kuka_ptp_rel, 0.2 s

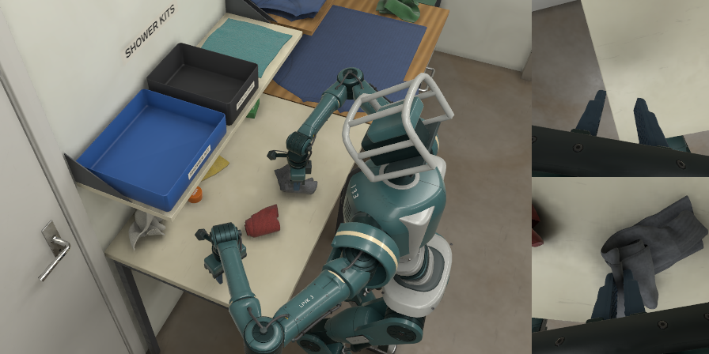R joints 87 43 -97 123 -99 86 58, 358 -142 832, 2 -4 -100, 40 -92 5, 10. L joints 95 70 -95 120 -90 85 -155, 397 289 888, 6 -4 -100, -43 -90 0, 38. Torso joints 318. Base. Camera -55 982 2255, 28 -59 -76, -91 -41 -1

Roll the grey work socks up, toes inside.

R: PTP_REL {A1 -0.94, A2 5.09, A3 2.63, A4 -1.49, A5 5.35, A6 -3.62, A7 -9.10}
R: GRIP(7.3)
